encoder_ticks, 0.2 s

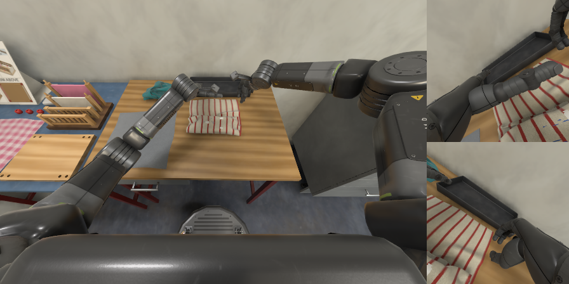R joints 99 27 -119 74 -110 38 -115, 654 -139 882, 2 11 -99, 100 3 2, 22, tips 15 28 124, 24 65 125, 7 65 126, -10 40 66, -21 39 59. L joints 54 14 -47 81 17 -74 45, 633 71 870, 13 -5 -99, -99 -1 -13, 96, tips 123 -8 36, 27 -144 97, 5 -152 103, -17 -144 99, -40 -123 85. Torso joints 281. Base. Head 0 54. Camera 90 -1 1358, 54 0 -84, 0 -100 0
3180,2351,698,2886,800,2483,734,22,15,28,124,24,65,125,7,65,126,-10,40,66,-21,39,59,2663,2207,1514,2964,2238,1208,2557,96,123,-8,36,27,-144,97,5,-152,103,-17,-144,99,-40,-123,85,281,0,0,2048,2048,2666

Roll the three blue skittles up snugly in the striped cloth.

3163,2288,702,2820,800,2500,743,22,15,28,124,24,65,125,7,65,126,-10,40,65,-21,39,59,2712,2198,1541,2850,2311,1237,2483,96,123,-8,35,27,-144,97,4,-153,102,-17,-145,97,-40,-123,85,281,0,0,2048,2048,2666
